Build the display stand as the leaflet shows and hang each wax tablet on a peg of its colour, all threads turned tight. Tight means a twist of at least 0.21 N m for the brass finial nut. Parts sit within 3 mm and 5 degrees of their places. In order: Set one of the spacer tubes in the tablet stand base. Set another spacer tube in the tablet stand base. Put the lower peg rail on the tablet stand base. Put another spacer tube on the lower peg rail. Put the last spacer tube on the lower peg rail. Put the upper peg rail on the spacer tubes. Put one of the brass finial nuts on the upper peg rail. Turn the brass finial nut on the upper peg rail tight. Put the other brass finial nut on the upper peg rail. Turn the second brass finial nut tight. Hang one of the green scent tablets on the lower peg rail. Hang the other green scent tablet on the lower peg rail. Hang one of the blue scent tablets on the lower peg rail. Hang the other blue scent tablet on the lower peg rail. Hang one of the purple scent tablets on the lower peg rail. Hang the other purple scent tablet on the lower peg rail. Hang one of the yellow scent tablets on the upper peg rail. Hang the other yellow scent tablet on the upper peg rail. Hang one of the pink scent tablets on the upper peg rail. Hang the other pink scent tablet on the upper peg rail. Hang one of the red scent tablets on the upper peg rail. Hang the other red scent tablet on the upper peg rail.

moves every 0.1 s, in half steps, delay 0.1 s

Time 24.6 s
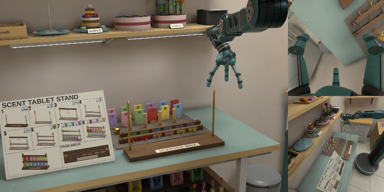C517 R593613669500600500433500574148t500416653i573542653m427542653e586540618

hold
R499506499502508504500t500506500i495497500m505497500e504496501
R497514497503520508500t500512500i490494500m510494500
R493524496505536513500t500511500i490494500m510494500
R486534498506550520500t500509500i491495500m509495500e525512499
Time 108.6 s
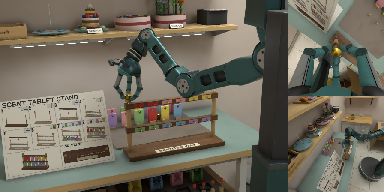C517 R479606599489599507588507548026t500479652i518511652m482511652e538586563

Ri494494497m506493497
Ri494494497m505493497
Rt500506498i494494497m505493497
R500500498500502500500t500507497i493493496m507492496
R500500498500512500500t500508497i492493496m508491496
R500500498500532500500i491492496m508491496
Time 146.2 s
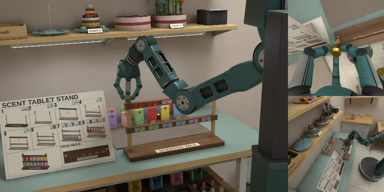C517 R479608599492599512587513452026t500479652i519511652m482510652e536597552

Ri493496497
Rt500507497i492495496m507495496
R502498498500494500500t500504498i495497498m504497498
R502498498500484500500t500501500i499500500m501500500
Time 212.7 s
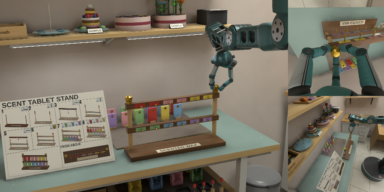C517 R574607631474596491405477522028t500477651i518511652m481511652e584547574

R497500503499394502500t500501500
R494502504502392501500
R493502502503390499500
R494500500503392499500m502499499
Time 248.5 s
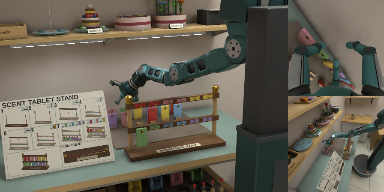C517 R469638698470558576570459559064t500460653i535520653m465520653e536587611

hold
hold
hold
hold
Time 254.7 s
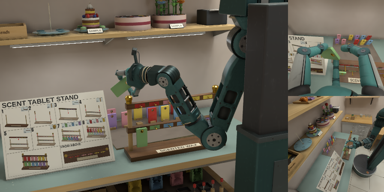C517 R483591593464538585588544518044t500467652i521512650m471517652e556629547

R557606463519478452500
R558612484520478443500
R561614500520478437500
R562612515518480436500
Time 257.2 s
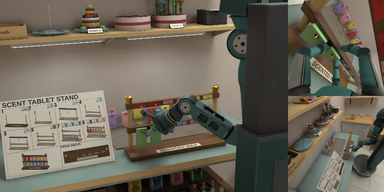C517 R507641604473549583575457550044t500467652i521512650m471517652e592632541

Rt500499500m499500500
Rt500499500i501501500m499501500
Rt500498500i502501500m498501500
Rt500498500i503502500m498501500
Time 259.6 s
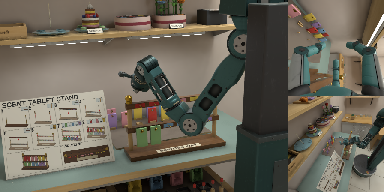C517 R501599635527525593566425501064t500460653i535520653m465520652e540621561

R487536627467486438500
R500542627462478438500
R512548625462472440500
R522552620462466444500
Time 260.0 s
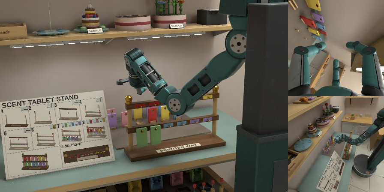C517 R500606662531534589524407527064t500460653i535520653m465520652e531608581

R529554618462460446500
R534558616465450448500
R540560611470442452500
R545562602474436453500
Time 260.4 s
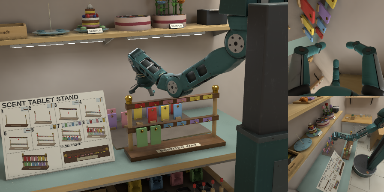C517 R505616685522545587481415548064t500460653i535520653m465520652e532596597

R546562592478432454500
R544566581484428456500
R541566571489428458500
R537562559496430463500
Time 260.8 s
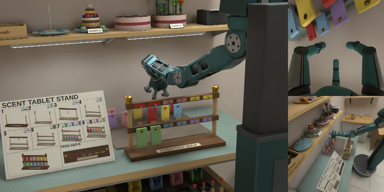C517 R515630707493556583428440534064t500460653i535520653m465520652e539589609

R530554547501434466500
R522544529502450475500
R514530515503468484500
R506516506503484492500
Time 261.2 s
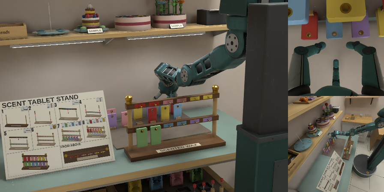C517 R520640716473559576409458499064t500460653i535520653m465520652e547589613

R500508500501494498500
hold
hold
R500520500502500501500
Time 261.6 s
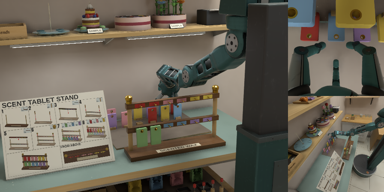C517 R520641717470559575408460495064t500460653i535520653m465520652e549590613

R498538499506500502500
R499542497507500505500
R501534498505500504500t500503500i497498500m502499500
R503520499504500501500t500505500i495497500m504498500
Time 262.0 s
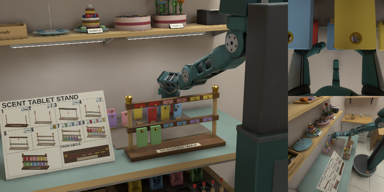C517 R520647717469556577409459493064t500460653i535520653m465520652e549589614

R500504500t500505500
Rt500505500i495497500m504498500
Rt500504500m504498500
Rt500501500i499499500m501499500
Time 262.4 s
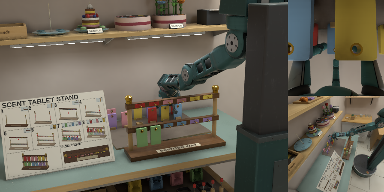C517 R520650717469555578409459492054t500465653i530517653m469518652e548589614

Rt500504499i494497498m504498499
R500500500t500507497i490494496m507496497
R500498500
R499482502496500499500t500508498i490494497m506497498
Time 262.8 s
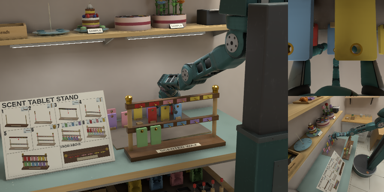C517 R520650717469555578409459493048t500466652i529517652m475515651e548588614

R500464500493502495500
R499436491492508493500
R494416475493514491500
R486402455496522494500
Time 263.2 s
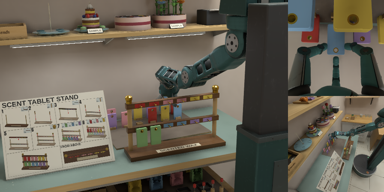C517 R520639715474559576408462498045t500466653i529517652m478512649e548590613

R477394439502528501500
R469394430507530511500
R464398426510528518500
R465402424514522526500
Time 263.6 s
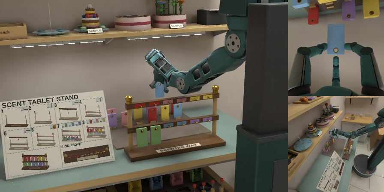C517 R515617702487557581411458516045t500466653i529517652m479512649e542595606

R465402424519516532500
R468404421524508536500
R472404416529502540500
R477412414537494545500
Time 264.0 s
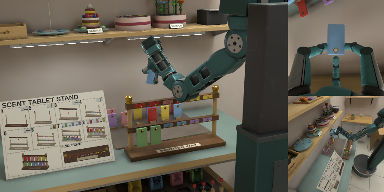C517 R508595685483541590425435515045t500466653i529517652m479512649e538601598

R478418412548486551500
R480426411556480551500
R483434414561476549500
R487440421561474544500
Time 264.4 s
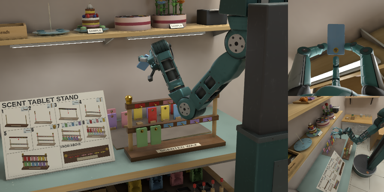C517 R503579668467504594450415486045t500466653i529517652m479512649e542614584

R489446428556476539500
R489462445544480530500
R494476464529486519500
R496488482516492510500
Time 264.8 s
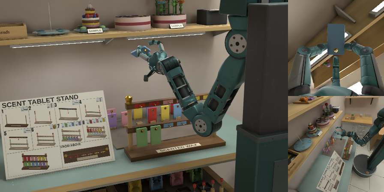C517 R500566652457456578482419444045t500466653i529517652m479512649e554626569

hold
hold
hold
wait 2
R501500503
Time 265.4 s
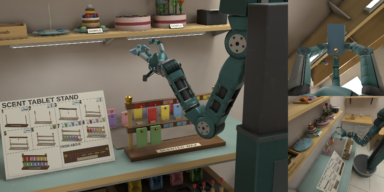C517 R500565650456451575486421440045t500466653i529517652m479512649e557627566

hold
hold
hold
B497500505
B487500517
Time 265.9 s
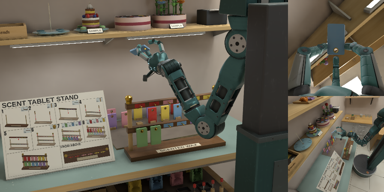C517 R500565651456451575486421440045t500466653i529517652m479512649e557627567

R501498498 B474499535
R500494489 B463498551
B456498560
B454497562
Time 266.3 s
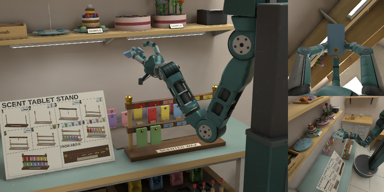C517 R493565639451451572490421440045t500466653i529517652m479512649e557627554

B457498559
B464498548
B475499533
B488500515
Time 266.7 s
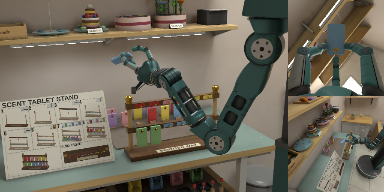C517 R483564600439451562501421438045t500466653i529517652m479512649e559627532

R499504509 B495500496
B492500479
B484500463
R507496497 B477501449
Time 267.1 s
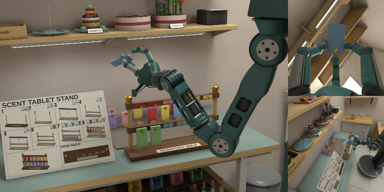C517 R484565594437451561502421439045t500466653i529517652m479512649e562627528

B472501438
B469502433
B468502430
R498502504 B469502433
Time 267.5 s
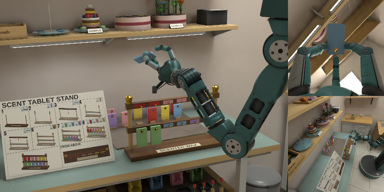C517 R510564602449451571492421439045t500466653i529517652m479512649e574627524

B472501440
B477501451
R499500498i492494498 B484501464
R496502501 B491500479
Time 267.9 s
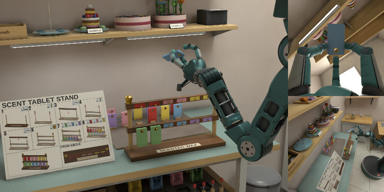C517 R536564607463451579481421442045t500466653i529517652m479512649e585627518

hold
R495502505
hold
hold
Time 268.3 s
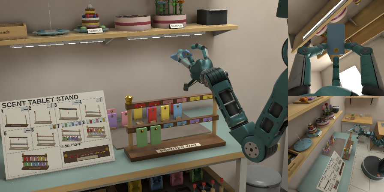C517 R541565607466451580478421443045t500467652i529517653m479512649e587627517

hold
hold
hold
hold
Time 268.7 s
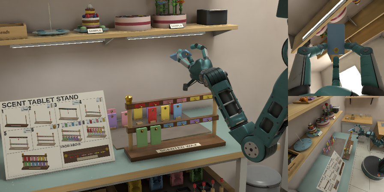C517 R541565607466451580479421442045t500467652i529517653m479512649e587627517

R500498500
R500486500e500488500
R500472500e500472500
R500460500e500462500
